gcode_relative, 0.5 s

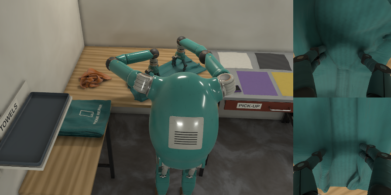R 659 -12 820, 0 0 -100, 71 70 0, 85, tips 0 -51 146, 12 50 147, -12 51 146. L 464 186 822, 1 0 -100, 72 70 1, 80, tips 0 49 145, 12 -48 147, -12 -49 146. Base. Camera -1267 160 2074, 77 3 -63, 5 -100 0

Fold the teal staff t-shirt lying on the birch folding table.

T1 G91 G1 X2.8 Y0.5 Z0.4 A-0.2 B-0.3 C3.3 S85.8
T1 M100 (middle) 0.0 0.3 1.2
T2 G91 G1 X-9.9 Y-12.0 Z0.1 A0.2 B-0.1 C3.6 S81.5
T2 M100 (middle) 0.0 0.5 1.1
